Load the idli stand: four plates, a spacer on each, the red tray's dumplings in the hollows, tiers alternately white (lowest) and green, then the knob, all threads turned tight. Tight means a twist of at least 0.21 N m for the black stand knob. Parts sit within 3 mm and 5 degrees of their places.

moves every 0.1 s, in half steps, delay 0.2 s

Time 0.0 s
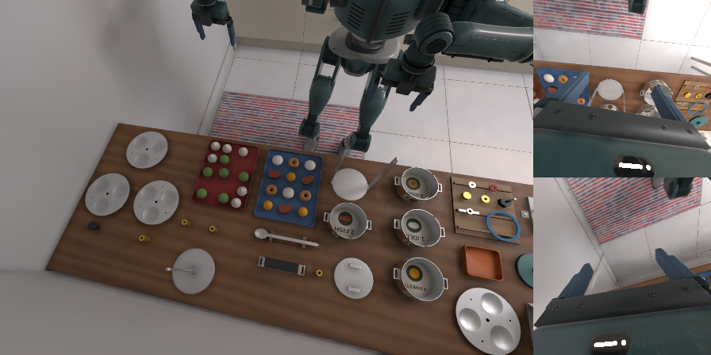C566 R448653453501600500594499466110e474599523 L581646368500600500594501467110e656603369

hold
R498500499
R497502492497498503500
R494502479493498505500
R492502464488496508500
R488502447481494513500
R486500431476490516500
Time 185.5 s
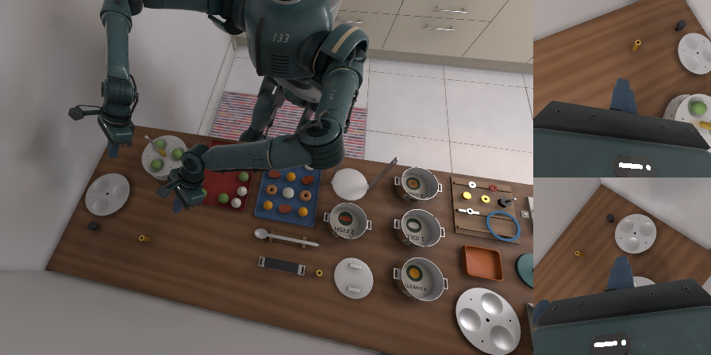C566 R375654336450577460438500579000e399597432 L422671296448576461440500580000e522607316

R556544421495498506500 L520496398493496508500
R558546428495500506500 L516498421496496505500
R553544440496500505500 L508496448497498503500
R542534455 L504496474
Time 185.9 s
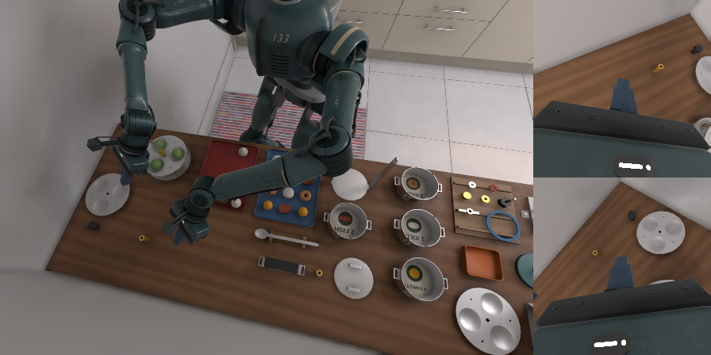C566 R386662317447573457437500578000e408605414 L426671273446572456437501578000e527612313

R528524471499498502500
R515512486 L500500500
R503504497499500502500
hold
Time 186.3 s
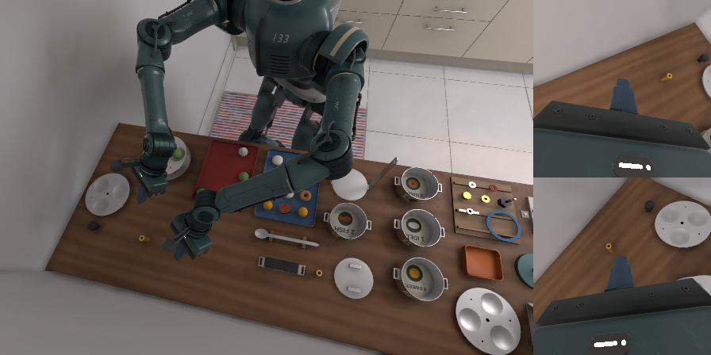C566 R395669307446571456437500578000e417612404 L428670266446571455436501577000e527614313

hold
hold
B503496496
B508490488
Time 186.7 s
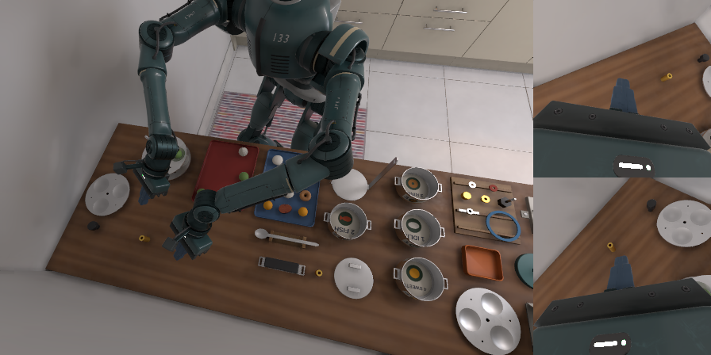C566 R395670306445571455437500578000e417612404 L428670266446571455436501577000e527614313

B514482478
R497502500 L496500502500500500500 B518475471
B522469465
B524467461
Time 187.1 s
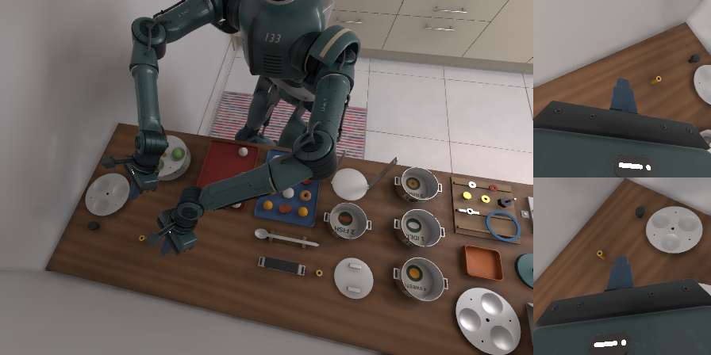C566 R384670312443571458440500580000e412612407 L414670270443570457440501580000e518614313

B526465459
B525465460
B523468463
B521472466
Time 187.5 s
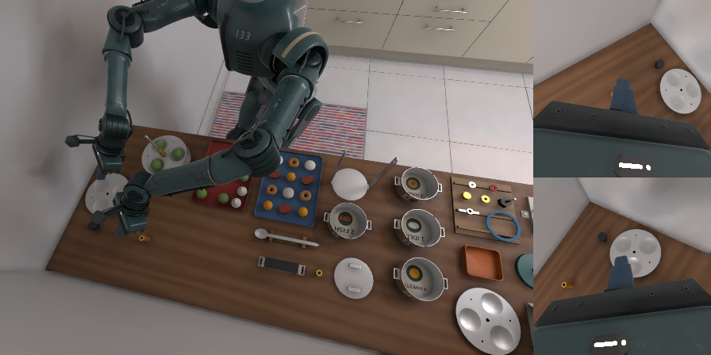C566 R353670330439571464450500587000e392612421 L378670285439570464449501586000e488614316

L501500498 B517477472
B512483480
B506491490
hold
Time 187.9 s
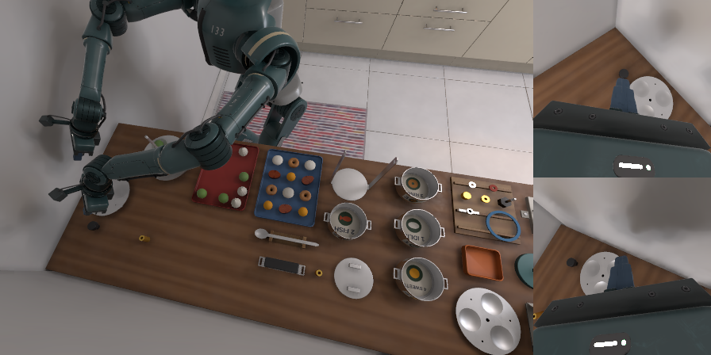C566 R329670348436571470458500591000e376612435 L350671300436571469458501591000e461614321

hold
hold
R499500502
hold
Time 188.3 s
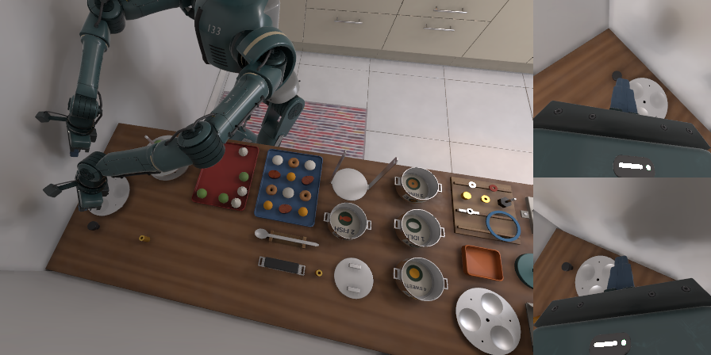C566 R328670350436571471459500591000e374612438 L348670302436570470458501591000e456614322

hold
hold
R500514500 L500514500
R499532502 L500532500
R499554502 L499554502
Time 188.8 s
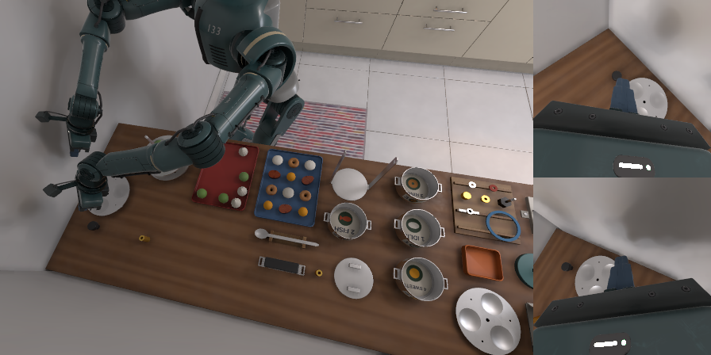C566 R327670350436571471459500591000e374612438 L348670302436570470459501591000e456614322

R499568502 L497566500
R499572502 L497572500
R499568502 L499568502
R499552502 L499552502502502501500
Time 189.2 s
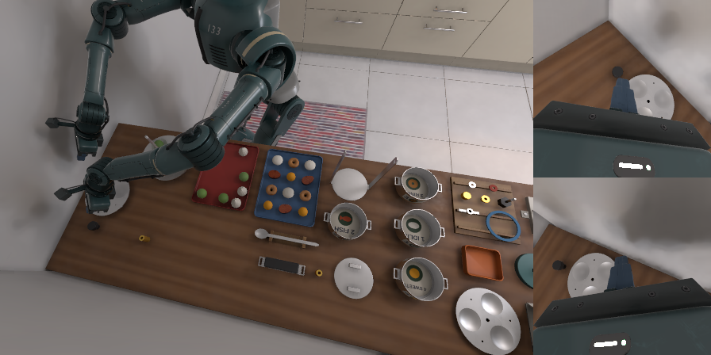C566 R327680350436571471459500591000e374618437 L348680302436571470459501591000e455618322

R500536503 L500536500
R500516500 L500516500500500500500
hold
hold
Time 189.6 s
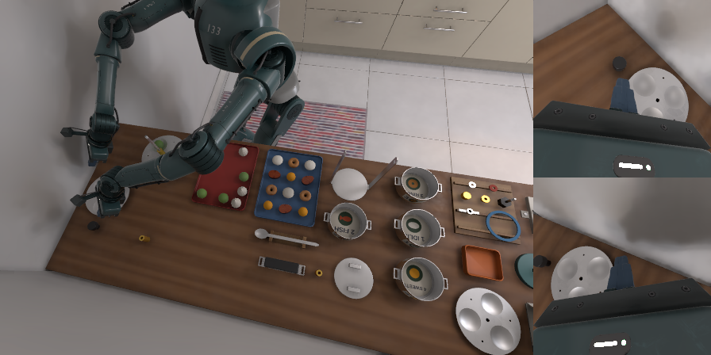C566 R327691350436571471459500591000e374625436 L347692303435570471459500591000e453625323

hold
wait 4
R504512495 L501512498
R505526491 L503524497
R508542488502500501500 L502540494
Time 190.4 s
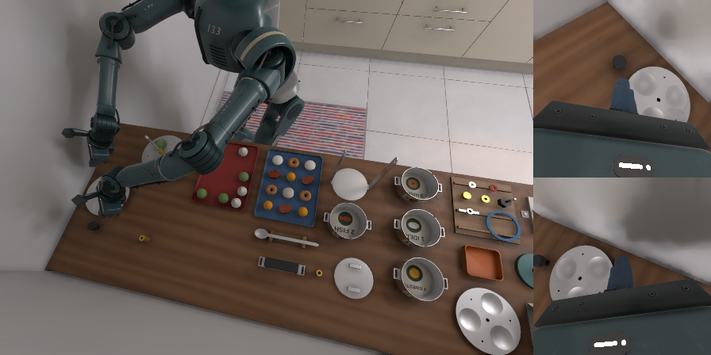C566 R327692350436571471459500591000e374625436 L347692303435570471459500591000e452625323

R506546490 L502544494e492518506
R505540494 L501540498
R500530497e508534497 L500526500500500500500
R501514496e507522495 L499514504
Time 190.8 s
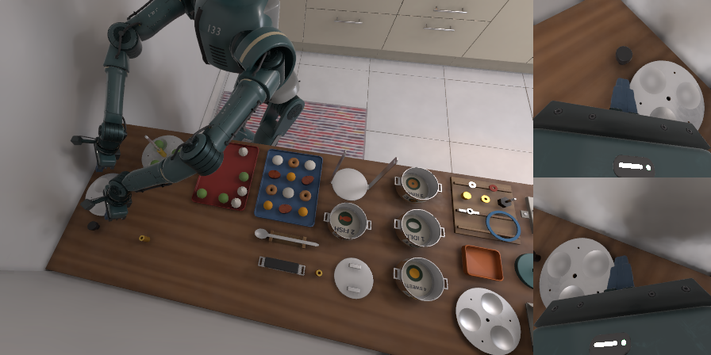C566 R329700348435571471459500591000e378631432 L348701302435571471459500591000e451629324

R504506493 L496504507
R506500487 L495500512
R506500487 L492498515
R508500485 L492500515
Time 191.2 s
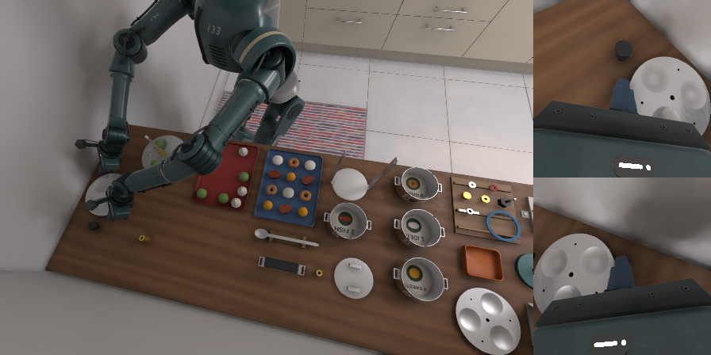C566 R329703347435571471459500591000e380636431 L348703303435571471459500591000e450631325

R506496487 L494496513
R509478487 L495478514
R511454488 L494454516
R509422489 L494422516
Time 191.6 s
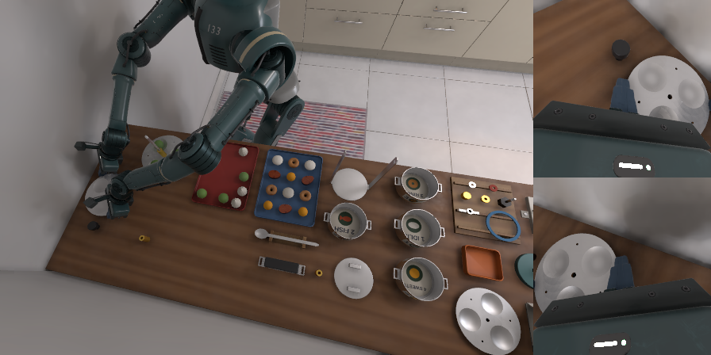C566 R329703345435571473460499592000e382637429 L347703304436571470458501591000e449631326

R511400488 L494400516
R511390488 L494390516
R512394489 L494394516e511446496
R511416491 L493416517e507454501
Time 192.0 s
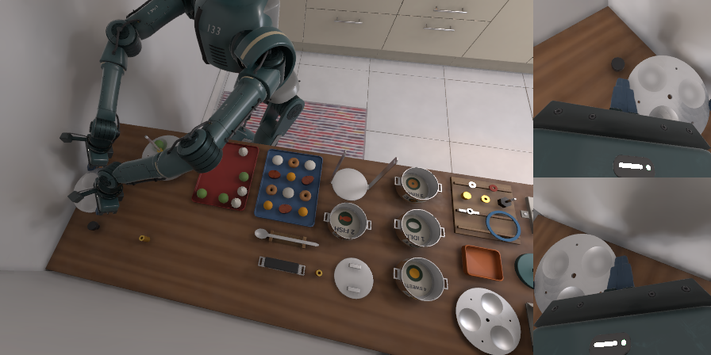C566 R329686345434570473460498592000e379628431 L347686304436571469458502591000e452623323

R512442489 L494442516
R511470488 L494472516
L492488515
hold
